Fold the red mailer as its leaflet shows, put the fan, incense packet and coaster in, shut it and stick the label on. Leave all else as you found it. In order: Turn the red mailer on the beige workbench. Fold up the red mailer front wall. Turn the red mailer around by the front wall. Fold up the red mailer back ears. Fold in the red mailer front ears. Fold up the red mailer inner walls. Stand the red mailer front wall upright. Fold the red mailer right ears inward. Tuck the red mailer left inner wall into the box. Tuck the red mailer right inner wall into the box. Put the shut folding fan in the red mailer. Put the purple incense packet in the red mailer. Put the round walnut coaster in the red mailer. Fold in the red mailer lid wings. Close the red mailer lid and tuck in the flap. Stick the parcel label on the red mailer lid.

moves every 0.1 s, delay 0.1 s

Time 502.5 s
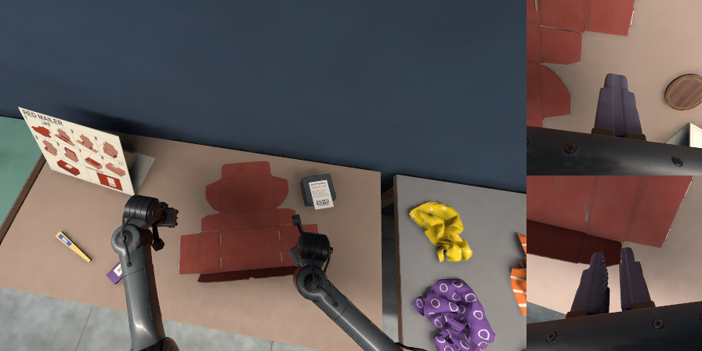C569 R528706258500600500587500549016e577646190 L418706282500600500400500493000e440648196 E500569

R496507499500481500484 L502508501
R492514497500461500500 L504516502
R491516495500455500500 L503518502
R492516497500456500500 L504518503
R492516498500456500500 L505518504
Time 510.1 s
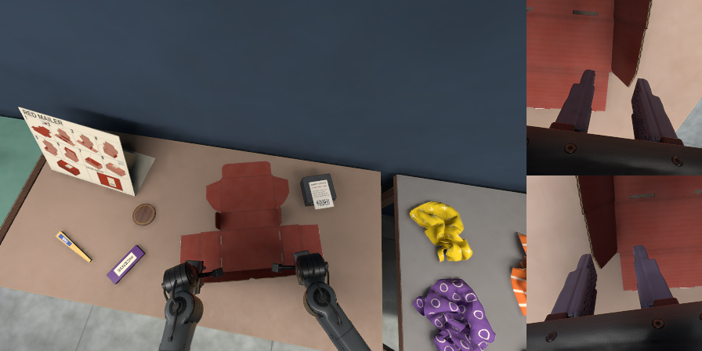C569 R529724244499600500486500599040e569641169 L442724237501600500502500400040e447634155 E500569

hold
R500500501500500500500
L501500499499500500500
hold
hold
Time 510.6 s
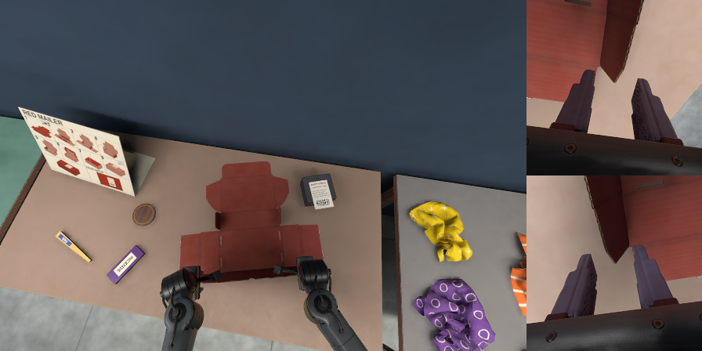C569 R530724242500600500493500600040e570641168 L442724235500600500508500400040e448633154 E500569

hold
hold
hold
L500500501
hold
hold
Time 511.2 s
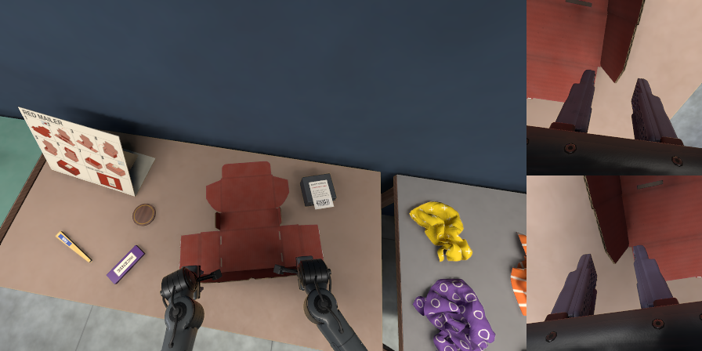C569 R530724242500600500492500600040e570641168 L442724235500600500508500400040e447633154 E500569

hold
R500511499 L500511499
R500523498 L500522499e506502506
R501526497 L502526498e500504506
R500523498 L501524498e501504506
R500514499 L501514499e503502504
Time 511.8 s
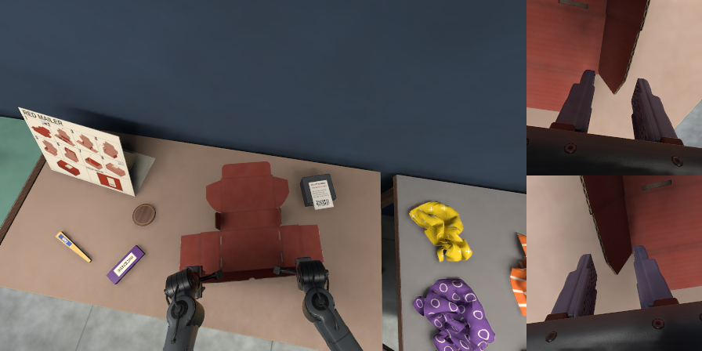C569 R530733242500600500492500600040e563641167 L442733235500600500508500400040e449635157 E500569

Le502500501
R500500500
hold
R500500500500500500460 L500500501500500500460
R500500505 L500500506
R499500511 L499500511
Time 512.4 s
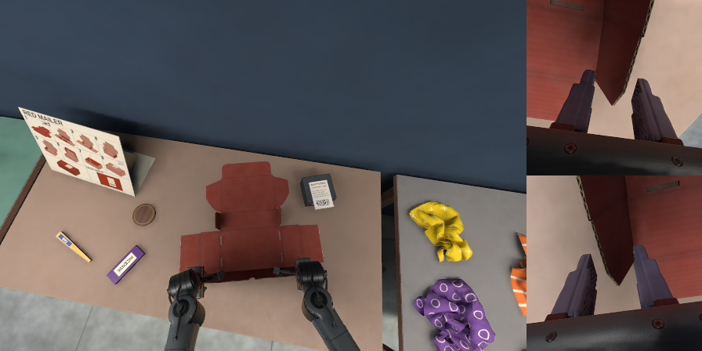C569 R531735241500600500492500600040e563641168 L442735235500600500508500400040e449635158 E500569

R499499515 L498500514
R499500515500497500500 L499500514500503500500
R498500515500483500500 L502500515500518500500
R497502513500467500500 L505500516500533500500
R494503513500460500500 L509502515500540500500
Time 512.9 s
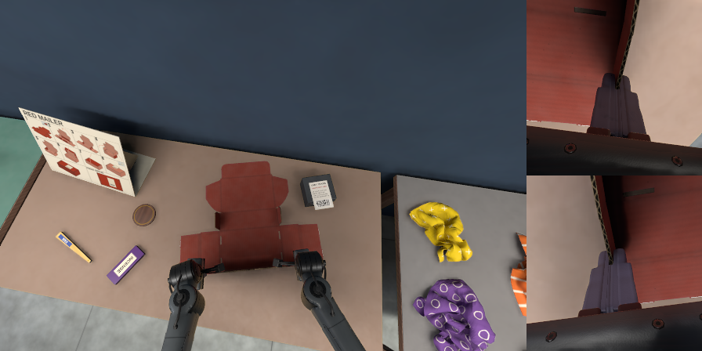C569 R530735250500600501475499597002e564644175 L442735243500600500490500401002e442639163 E500569

R492503512499458500500 L512502515499541500500
R490503511500458500500 L515502513499541500500e469508516
R488503509500458500500 L517502512500542500500e470507517
R486503507501459500500 L519502509500541500500e474505518
R485503504501459500500 L521501507500540500500
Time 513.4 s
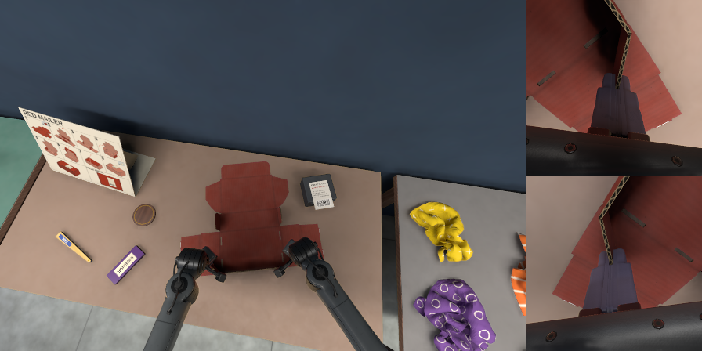C569 R524734258500600499414500550002e570647187 L448735252500600500422500437002e427643172 E500569

R485503501501459500500 L523501504500541500500
R484503498501459500500e511501524 L523501502500541500500
R484503496501459500500e511500524 L523502500500540500500
R485503493500459500500e509500522 L523502497500540500500
R486503489500458500500 L523502493500540500500
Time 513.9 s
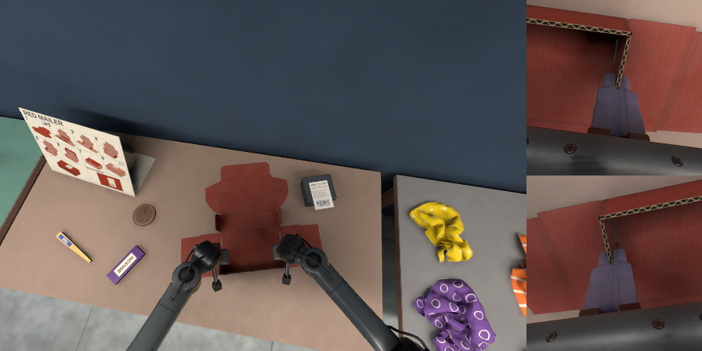C569 R515735259500600500403500475002e574647200 L459735254500600500401500511002e417645183 E500569

R488503486500459500500 L522502490500540500500
R490503484500459500500 L520502487500541500500
R492503482500459500500 L518502485500541500500
R494503480500459500500 L516502484500540500500
R497503480499461500500 L514502483499538500500
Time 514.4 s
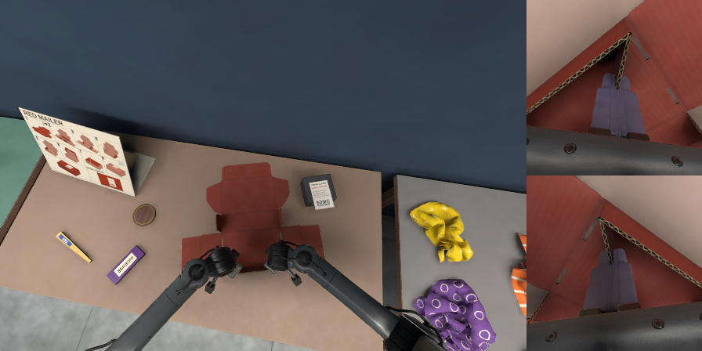C569 R508734252500600501449501414002e578646210 L469735249500600501437500578002e409644194 E500569

R500504487499476500500 L509502488499524500500
R501504493
L503502497500503500500
hold
hold
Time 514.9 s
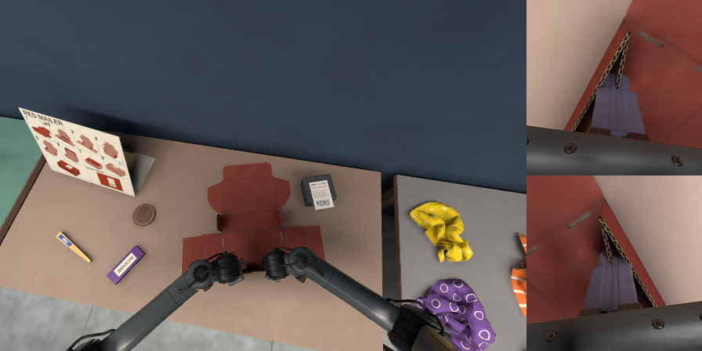C569 R507734248500600501476501403002e579645213 L471735245500600500460500592002e407644196 E500569

R506503505499517500518 L498502505500484500518
R510503512499535500500 L493502512500466500500
R514502514500541500500 L488501515500458500500
R515499513500542500500 L486498512500458500500
R515492512500543500500 L485492509501458500500
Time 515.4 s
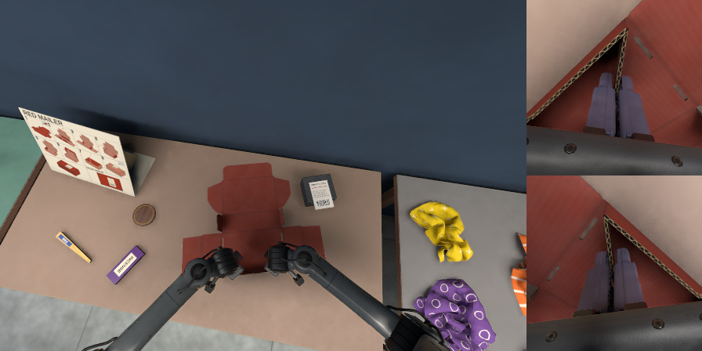C569 R510735253500600500439500421016e578646207 L468735250500600499427501568014e412645190 E500569

R515487511500542500500 L482486508501458501500
R517477508500541500500 L481477505500458501500
R518471505500538500500 L483471503500461500500
R512481502500524500500 L489481500500476500500
R503494501 L496494500
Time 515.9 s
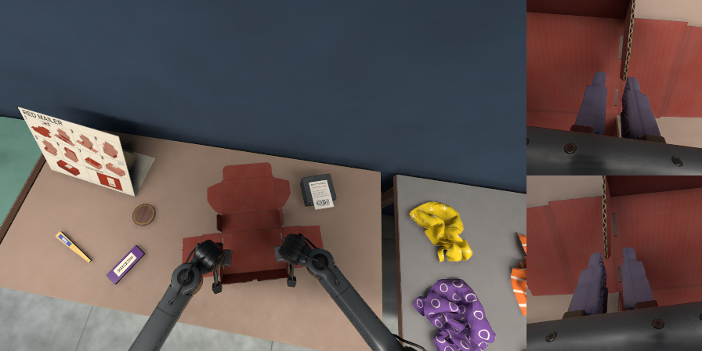C569 R520724258499600500400499493020e572647189 L458723253501600500400501491020e422643174 E500569

hold
L500500501
R502500499500500500540 L499500500500500500540
R516498504500499500540 L484498503500501500540
R535497511500497500540 L464497506500503500540
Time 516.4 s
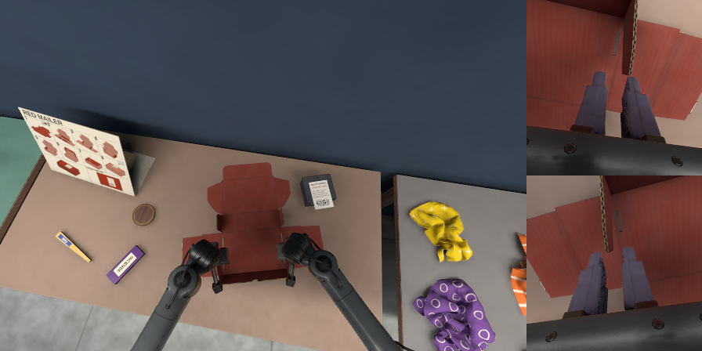C569 R521723258500600500400499496020e573646188 L457723254500600500401500489020e422643174 E500569

R543503514500497501540 L455503507500503499540
R542512514500498502540e498499498 L455513506501502497531
R538523513500499504540e500501506 L460523506501501496500e515504508
R534531513500500505540 L466531506500500495500
R530535511500500506540 L468534507500500495500
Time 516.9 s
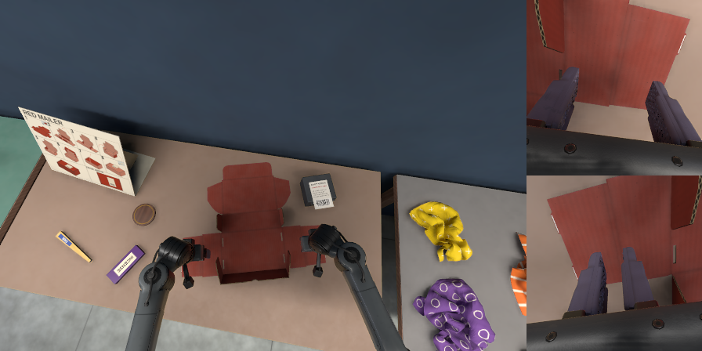C569 R542728265496600500400496492022e571646186 L436728257505600500400505492070e431643173 E500569

R529534511500500506533 L470534506501500495500
R520525507 L479525504501500496500
R508514503500500501500 L491515502
R501510500 L499510500
R500509499 L500509499
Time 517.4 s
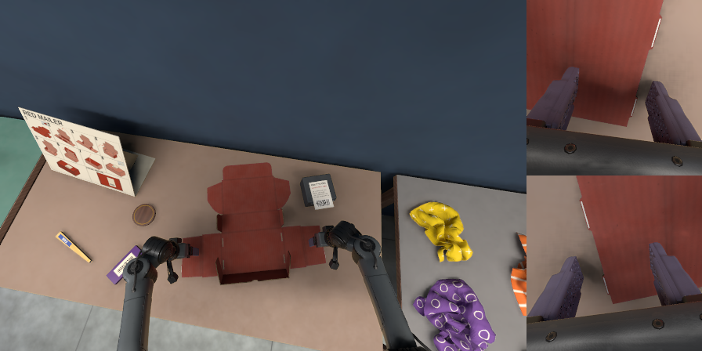C569 R554744270488599499401488492070e574647195 L423744259513599501401513492070e429646183 E500569

R500506500 L500506500
hold
hold
R493502501 L502502499500499499500
R486502502500499501500 L504501499
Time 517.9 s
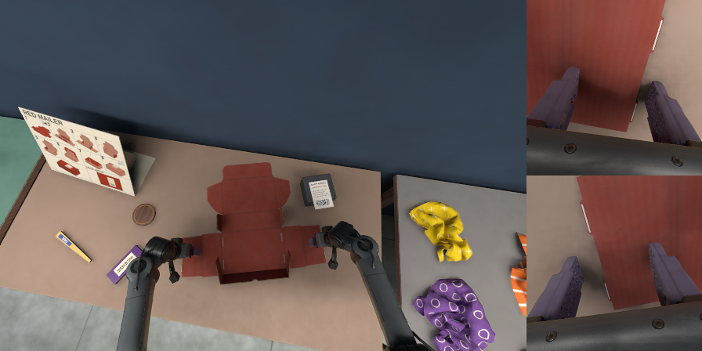C569 R554745269489599499401489492069e574647195 L423745259511599501401512492070e429646183 E500569

R481501502 L508501499
R481501501 L512501500
R484500500 L513501500
R489499499 L513499500
R488494499 L513494500
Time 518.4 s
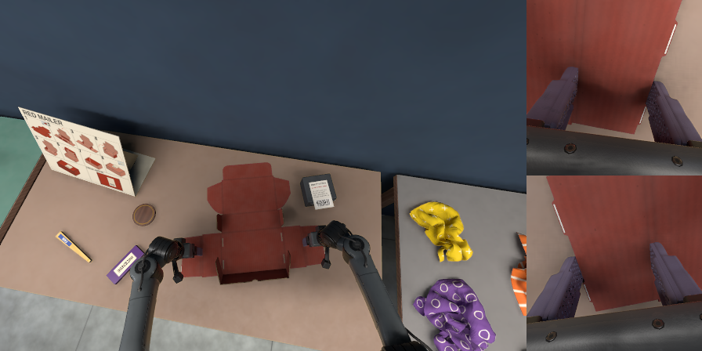C569 R548745270490599499401490492072e573647196 L426745259511599501401511491073e430646182 E500569

R487488498 L513488501
R485484498500500501500 L515484501500501500500
R483482498501500499500 L517483501500501501500
R481483498501499499507 L518484501500501502500
R483486498500499500500 L516487501500501501500
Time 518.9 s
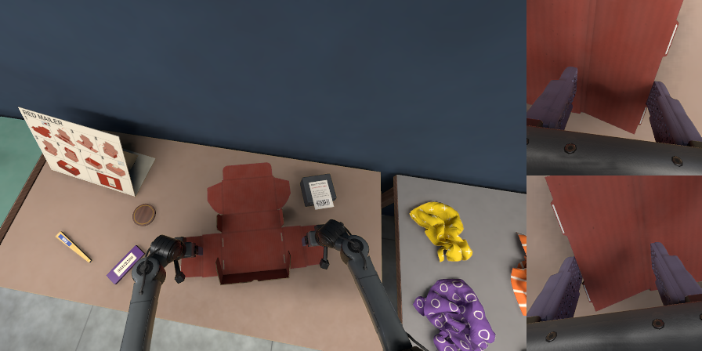C569 R546737270496600500400496492072e573647192 L428737260505600500401505490073e428645178 E500569

R496496499 L503497500
R511507501500500505500 L488508499501501495500
R516515502500500507510 L484515499501500493500
R513519501500500506500 L488519499501500493500
R505519500500500504490 L497519499500500495500
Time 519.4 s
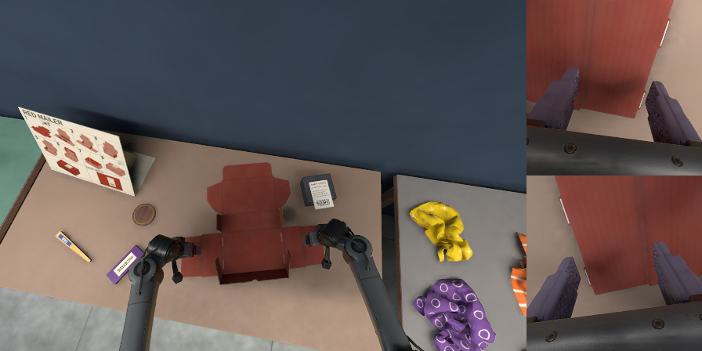C569 R548738270491600499401491491080e571647192 L425738259508600501401508491070e431646179 E500569

R497515500 L503515500
R491504501500500499500 L508503502
R487492502500500498500 L512491505501500501500
R488485504500500497500 L513485506500500503500
R483482505500499498500 L516483508500501503500
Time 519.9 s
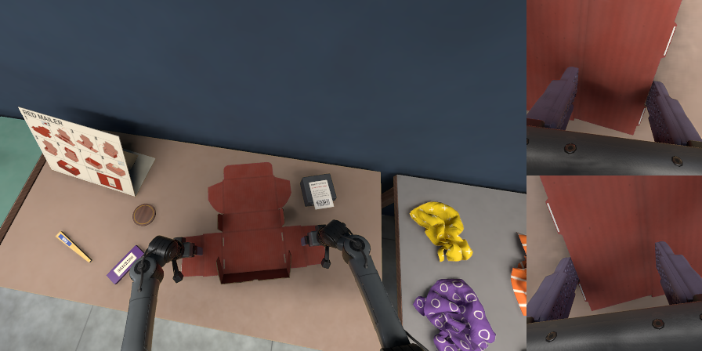C569 R547741271492600499401492492072e572647195 L426741260509600501401509490073e431646181 E500569

R479483505500499499500 L518484509500501502500
R478485504501500499500 L519487508500501502500
R482492502 L516493505
L512500502
hold
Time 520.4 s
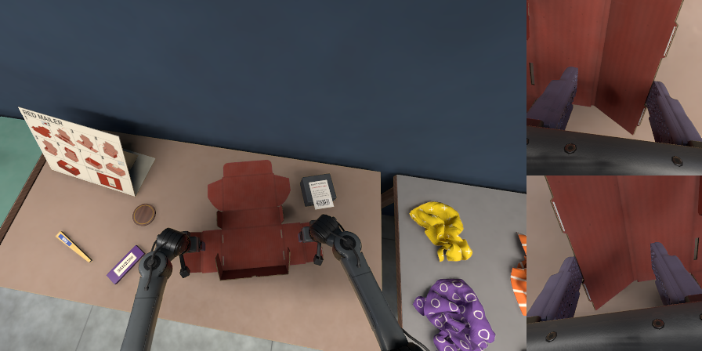C569 R542733273499600500400499492072e572647195 L431733263501600500400501491073e428646180 E500569

hold
R490503502500499503460 L509503503501501497460
R489502503500499503460 L510502505501501497460
R489501505501499503460 L511502507501501497460
R488502504501499503460 L511502507501501498500
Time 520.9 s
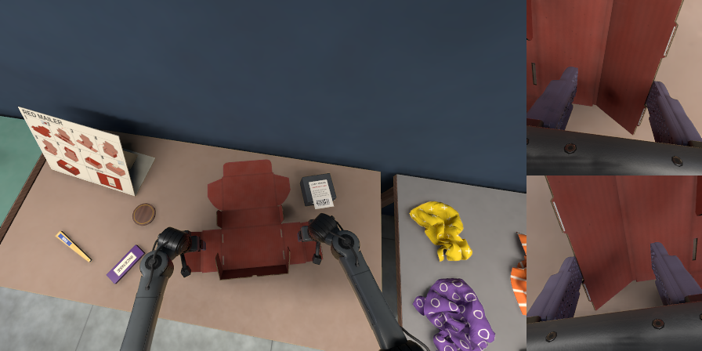C569 R542732274501600499400501492067e571648196 L431732264500600500400500490073e427646181 E500569

R485504502500499504460 L511503506
R483507503501499505461 L514505507501502496460
R485509505501499504500 L516508509502502495460
R488511506 L515510510502502495464
R500499504500500500504 L499499504500500500500
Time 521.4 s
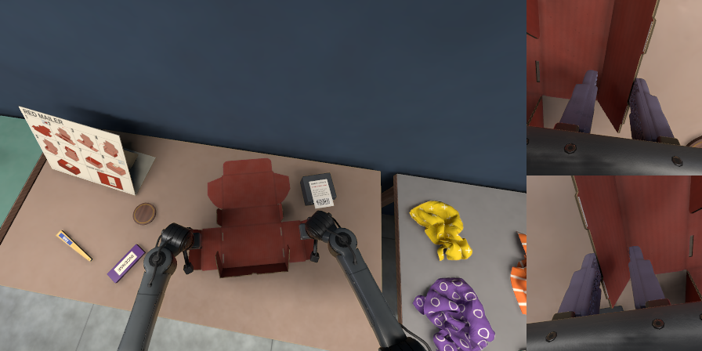C569 R541729275505600499400505492024e572647198 L432729265496600498401495490036e425645182 E500569

R501502503 L497501503
hold
R500500499
hold
hold
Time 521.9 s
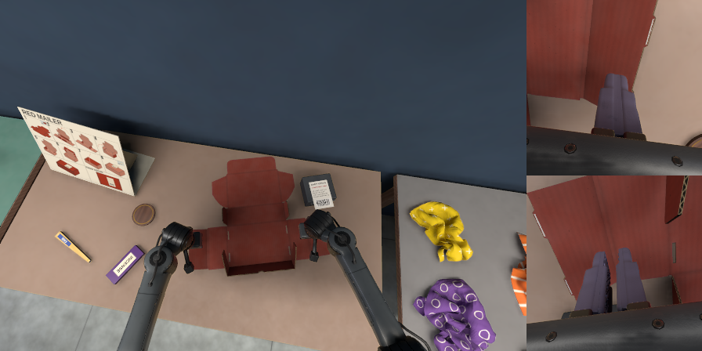C569 R541728275505600499400505493026e572648197 L432729266495600498401495490000e425646182 E500569

R507501501500500501540 L498501500501500499540
R514502503500499502540 L497502499501500498540
R516502503501499503528 L497502499501500497540
R516502503501499503500 L497502500501500497540
R516502503500499503500 L497502500500500497540
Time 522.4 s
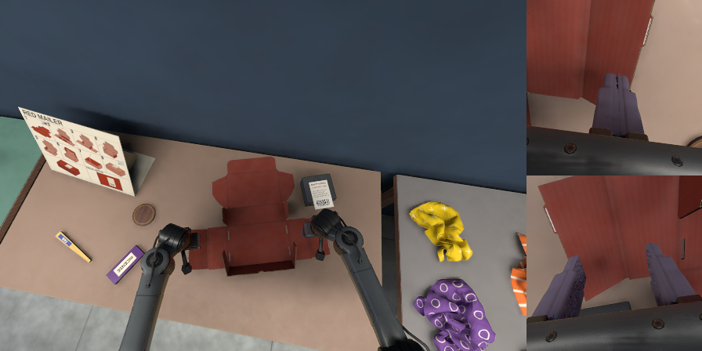C569 R546729276502600500400502492070e571648196 L431729266498600500401498490007e427646181 E500569

R515502504500499503500 L496502500501500497540
R515502505500499503500 L496502501501500497534
R515504504500499503500 L497504500500500497500
R509512503500500504500 L500511501501500497500
R501520502500500504500 L501520501501500496500
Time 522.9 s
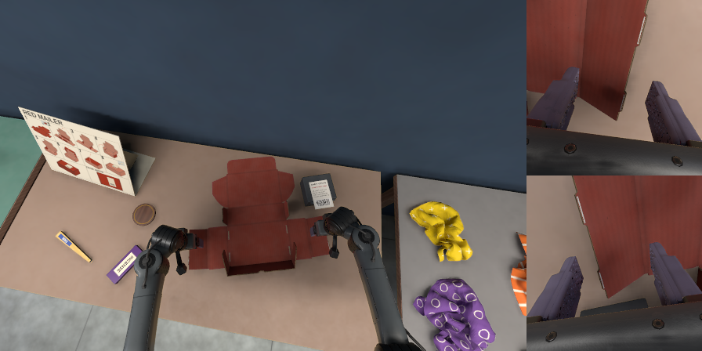C569 R554730278496600500401496490070e569648196 L429731266504600501401504490070e433646181 E500569

R494522501500500504500 L503522502500500495500
R491518502500500504500 L508518505500500496500
R487506503500500501500 L514506506501500499500
R482494503500500498500 L517494507500500502500
R479488503500500496500 L518488506499500504500
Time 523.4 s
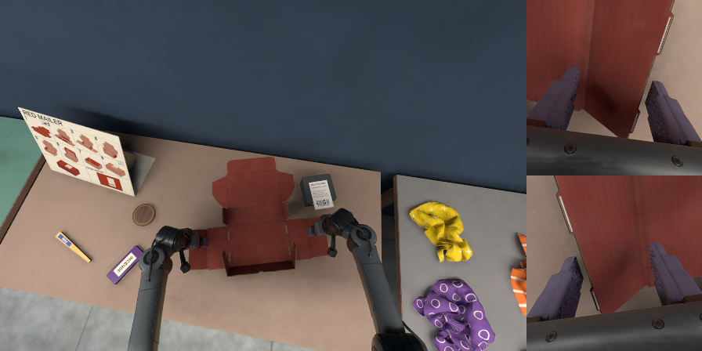C569 R550739280490599500401490490070e568648200 L434739268510599502401510490070e434647186 E500569

R481487503500500496500 L517487507500500504500
R488492501 L511492503500501503500
hold
R500500500500500500500
hold
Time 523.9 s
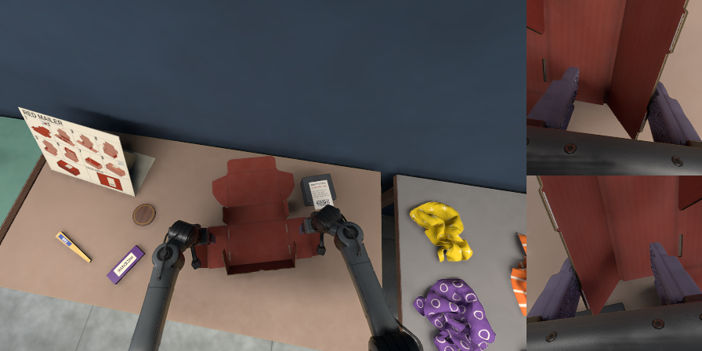C569 R544734281494600500401494490070e567648200 L440734270505600501401505490070e431647186 E500569

R500500500500500500460 L500500500500500500460
R500499500500500499460 L501499501500500500460
R500499501501500499460 L501498501500500501460
R500498502501500499500 L501498501
R499498501500500498460 L501498501500500501460
R498498501500500498460 L501498501500500502460
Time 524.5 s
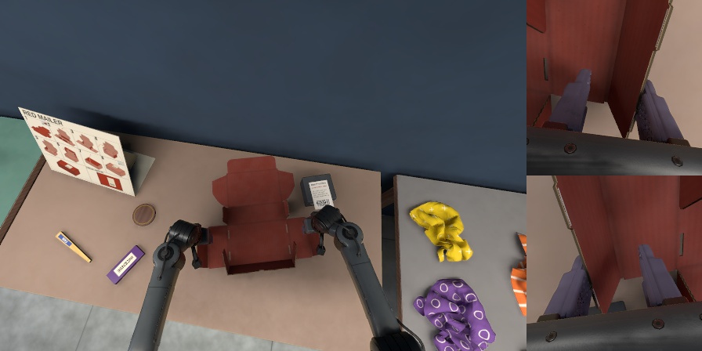C569 R544733281496600500401496490042e568648200 L440733270504600501401504490041e431647186 E500569

R499498501500499499472 L502498502
R500498502500500499500 L502498501500500501500
R499498502500500499500 L502498501500500501500
hold
R498497500 L501498500
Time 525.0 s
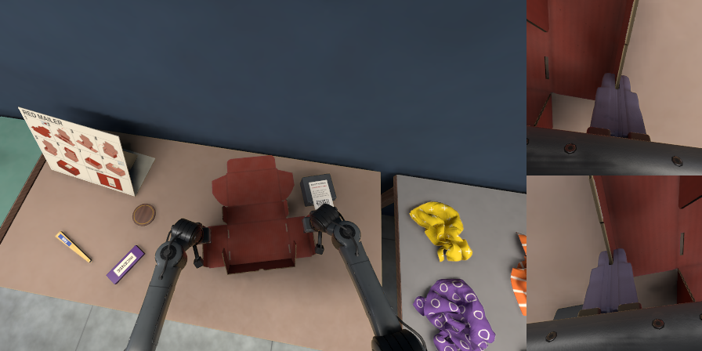C569 R544732282500600501401500489002e569648201 L440732271500600501401500490002e428647186 E500569

R494487496 L502489498
R490477492 L502480495
R485475489500501501500 L505477494500501499500
R482476489 L508476494
R478478490 L513477495
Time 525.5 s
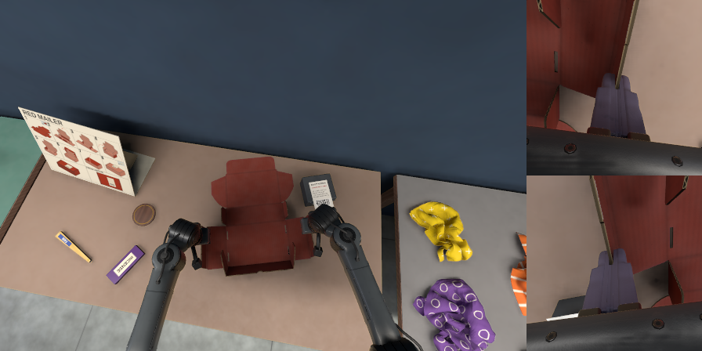C569 R540724279500600501400500490002e567648196 L441725269500600501400500490002e429646183 E500569

R476480489500501501500 L516479495499501499500
R473484489 L519483495
R471488490 L521486495500501499500
R470491491 L523490495
R472494491500501501500 L523494495
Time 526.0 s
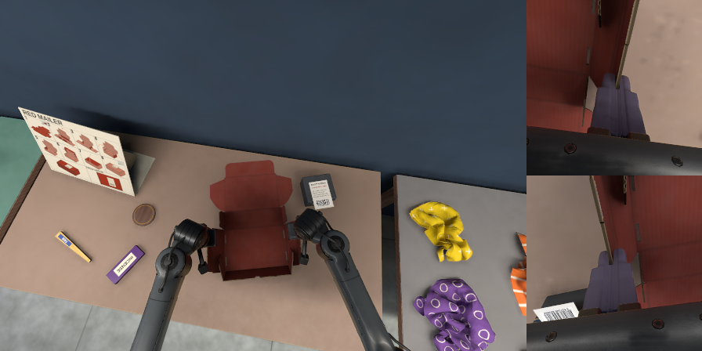C569 R525713272500600501400500491002e564648193 L451713266500600501400500491002e429645179 E500569

R483497494 L515497497
R494499498 L506499499500501499500
hold
hold
R500500501500500501540 L500500500500501499540
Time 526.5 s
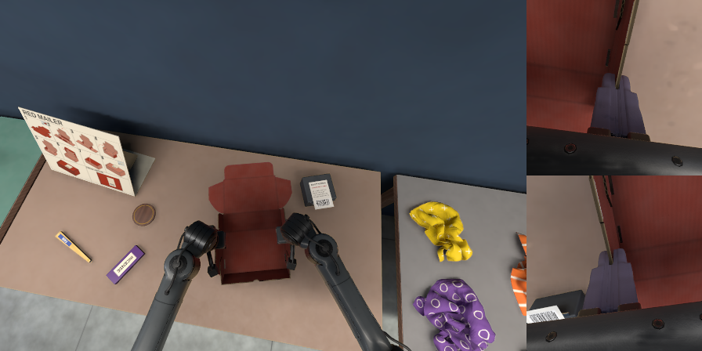C569 R519712270500600501400500492002e564648193 L456712265500600501400500492002e428645180 E500569

R501500501500500501540 L499500500500501499540
R501500500500501501540 L499500500500501500540
R501497501500500501540 L499497499500501500540
R504483503500496500540 L497482497500505499540
R506471505500490500540 L497470493500511499540
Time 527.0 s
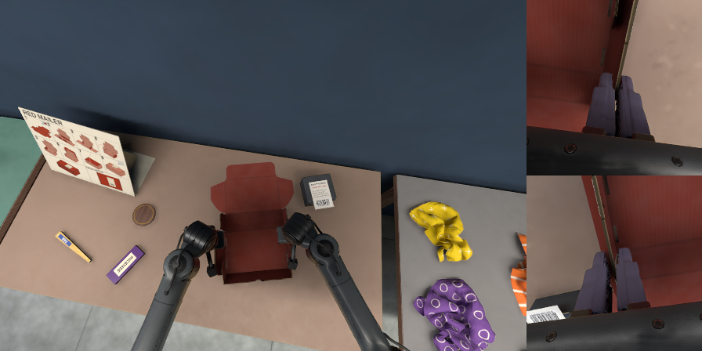C569 R520711271499600501400499490026e562648192 L455711265500600501400500493022e430645178 E500569

R501481510501478499540 L508483486500523500531
R493499514502467499540 L519502480500535501500
R490509517502462499540 L524512478500540501500
R489512517502462499535 L525514477500540500500
R490512517502462499500 L526515477500540500500
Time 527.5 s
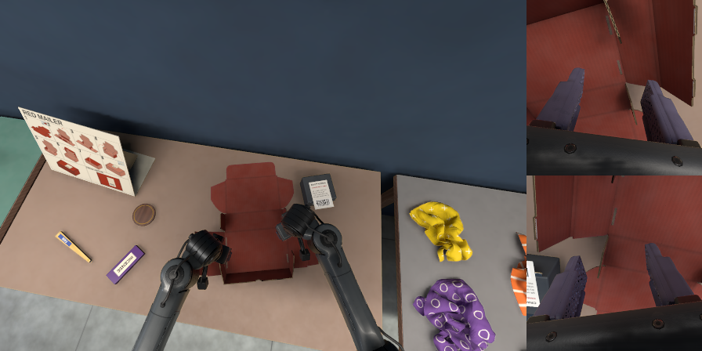C569 R518707278500600503420502440076e559649200 L463707255500600501412500548060e423644175 E500569

R492513517502462499500 L527516476500540500500
R496517520501462499500e511496538 L528518475500538500500
R501522522500462498500e515493544 L531521473499537500500
R505525524500462498500 L532522473499535500500
R507525522499465499500 L529521473500532499500
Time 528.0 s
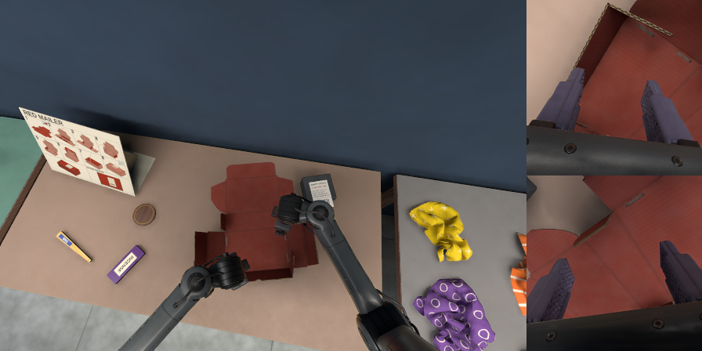C569 R516717289499600505482505402090e566646222 L479718241500600501469499595060e410644191 E500569

R506515514499479500500 L517514483500519499500
R501505505500493500500 L505505495499506500500
hold
hold
R503508500499501500500 L503514502
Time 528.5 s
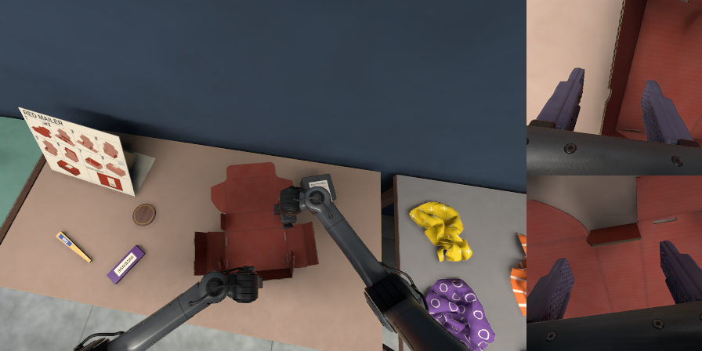C569 R517723294499600504509504400090e568644229 L485723235500600500493500600060e410644196 E500569

R505518500 L506528503
R506521500498500500500 L505533505
R505521500 L503533505
R502521499499500500500 L501533505
R502520498 L500530505
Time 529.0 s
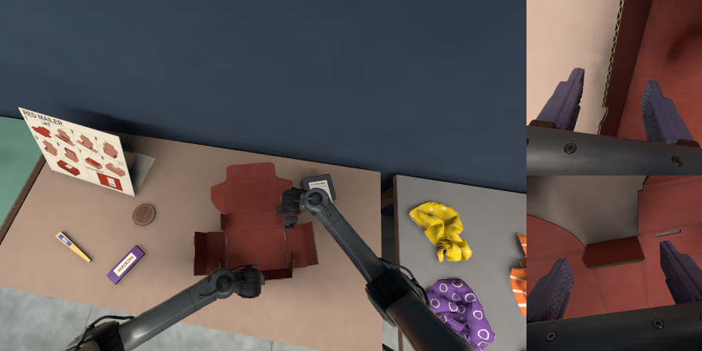C569 R520733293499600501508501400090e569642232 L487738237500600500492500600060e413646207 E500569

R501511500 L500517503
R500503501 L500505501
hold
L499500500
R500500499
hold
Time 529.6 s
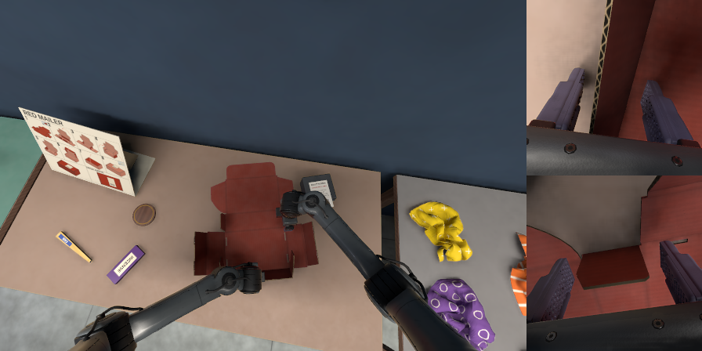C569 R520737293499600501508501400090e569642233 L487745238500600500492500600060e415646209 E500569

L500500501500500500460
L500500502499500499460
L500500503498500499460
L500500503498500500500
R500500499 L500500504498500500460
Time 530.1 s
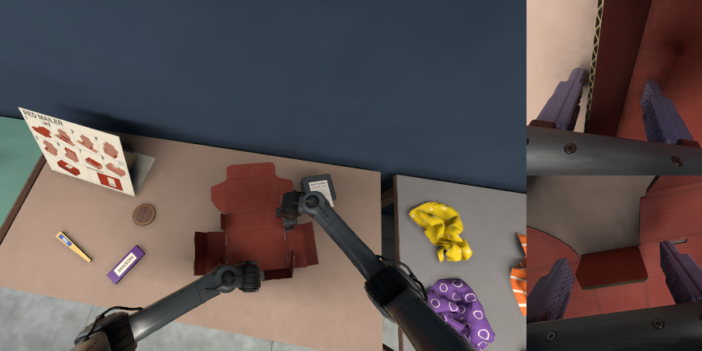C569 R520737293499600501508501400090e569642233 L487745239501600498492502600049e416646209 E500569

L500500504497500500467
R500500499 L500501503497500500500
L500501502498500500500
R500500499 L499502502498500500500
R500500498 L500504501
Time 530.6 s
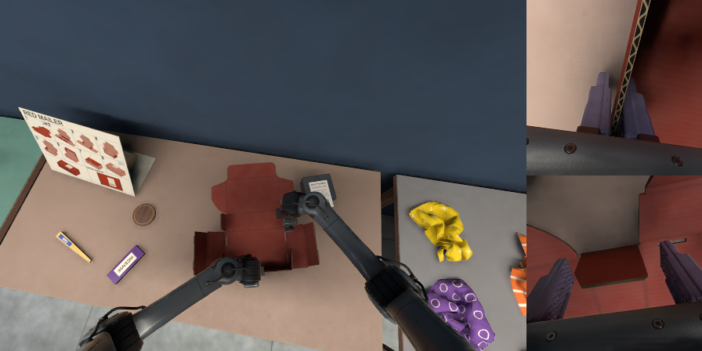C569 R520737293499600501508501400090e569642233 L487745241501600495492505600009e418647209 E500569

L500506500
R500500498 L500507500
R500500497 L500507500
R501500494
R502495490499500500500
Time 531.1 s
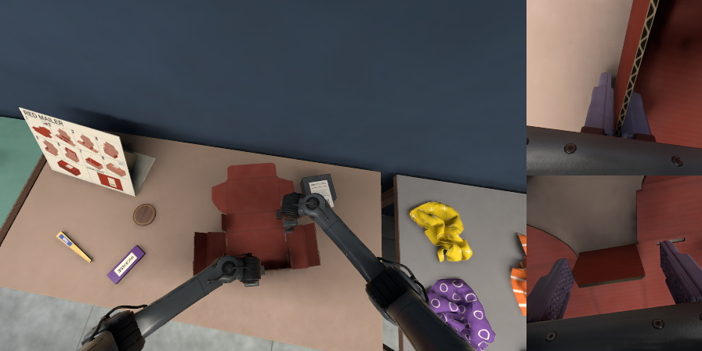C569 R520737291499600501508501400090e570643231 L487746242501600494492506600009e419647209 E500569

R502486486498500500500
R503483480497500500500
R504485476496500499500
R504489473495500499500
R504492470495500499500
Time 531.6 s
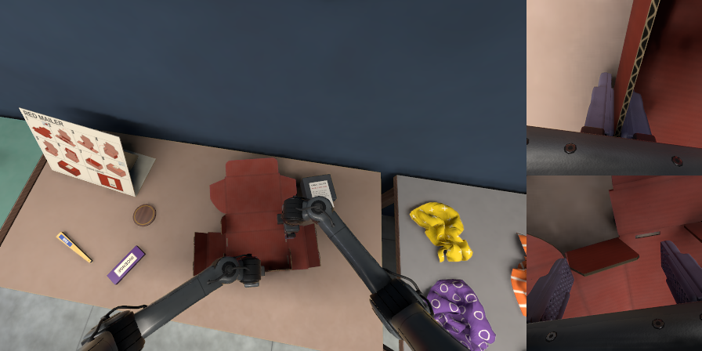C569 R520729285499600499508499400091e571645224 L487746241501600495493505600009e418647209 E500569

R504496468495499499500 L500507500
R504500468495499499500
R504505468
R504510468497500500500
R502513475499497500500
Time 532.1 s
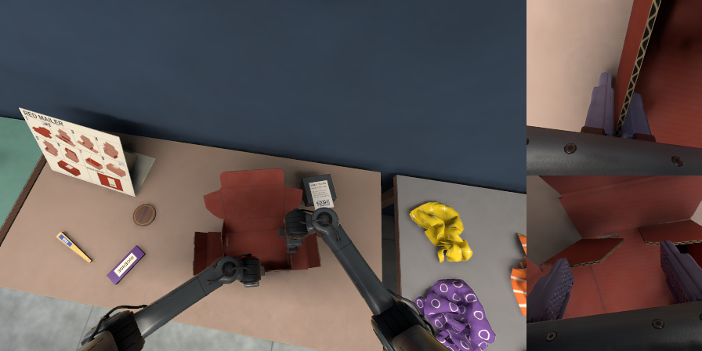C569 R521725270500600496508496400090e574647211 L487746241501600495493505600009e418647209 E500569

R499513487500493500500
R497512497501490500500
R497512501501489500500
R500512500500491500500
hold
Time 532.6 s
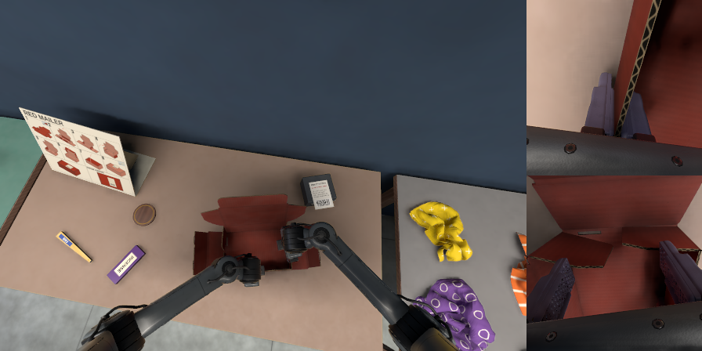C569 R519727266499600503523503403089e582645214 L487746242501600495493505600009e419647209 E500569

R504510499
hold
hold
hold
R506509498497500498486 L500506500499500500540
